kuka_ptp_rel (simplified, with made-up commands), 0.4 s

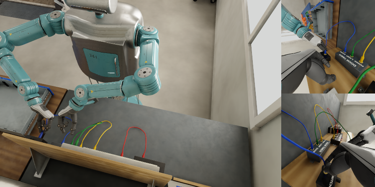R joints 90 55 -108 110 35 -17 -17, 552 -173 1038, 80 -3 -60, 0 100 -5, 0, tips 15 35 124, 16 53 126, 7 43 68. L joints 106 17 -110 103 46 -44 0, 541 -25 1101, 77 15 -63, -1 97 22, 17, tips 15 -25 125, 15 -69 125, 6 -44 74. Torso joints 391. Base. Camera 765 380 1947, -51 -12 -85, -24 97 0

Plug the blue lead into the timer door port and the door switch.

R: PTP_REL {A1 1.42, A2 -1.34, A3 -1.30, A4 -2.09, A5 1.96, A6 1.17, A7 -0.85}
R: SET_thumb({thumb_x 0.8, thumb_y 1.3, thumb_z -0.1})
R: SET_middle({middle_x 0.0, middle_y 0.1, middle_z -3.9})
L: PTP_REL {A1 -0.06, A2 -0.09, A3 -0.06, A4 -0.34, A5 0.17, A6 0.22, A7 -0.20}
L: GRIP(17.0)
